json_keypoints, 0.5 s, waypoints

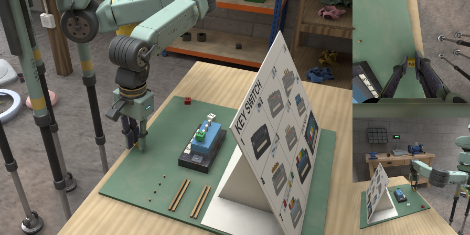R 540 -270 34, 0 -1 -100, -98 22 0, 18. Base. Camera 916 -904 642, -31 74 -59, 92 39 -1
{"arm": {"points": [540.4, -268.7, 154.1, 559.0, -273.8, 34.1, 521.9, -265.4, 34.0]}, "base": [0.0, 0.0, 0.000]}

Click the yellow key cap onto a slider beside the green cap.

{"arm": {"points": [552.7, -265.4, 222.5, 562.4, -265.5, 102.4, 542.2, -265.8, 102.5]}, "base": [0.1, 0.0, 0.000]}
